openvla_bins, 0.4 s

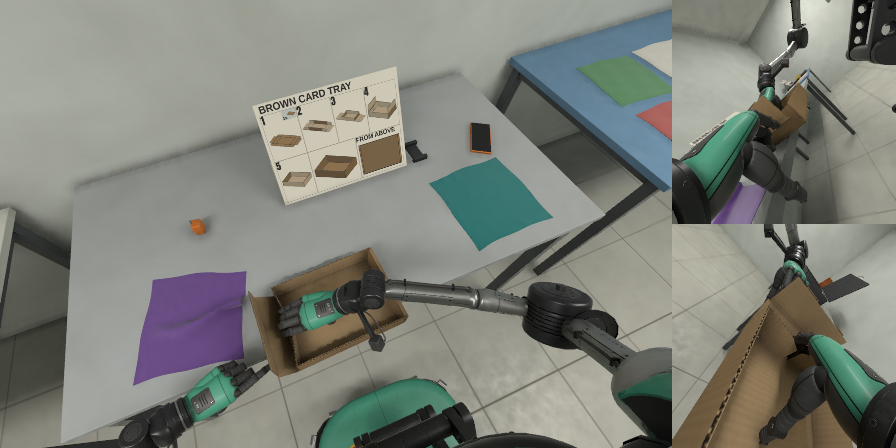R -60 243 768, -21 41 89, -93 19 -31, 96, tips 13 -27 115, 21 116 118, 4 117 119, -12 112 119, -28 113 96. L -189 353 707, 46 5 89, -70 64 33, 72, tips 15 12 123, 14 -107 123, 6 -44 74, -10 -40 66, -21 -39 59. Base. Camera 1601, -4 -51 -86

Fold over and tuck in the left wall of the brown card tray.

128 128 128 128 128 128 255 128 127 127 128 130 127 128 129 127 128 132 125 129 129 127 136 125 129 128 128 128 195 128 128 128 129 130 128 128 128 128 128 128 128 128 128 128 128 128 128
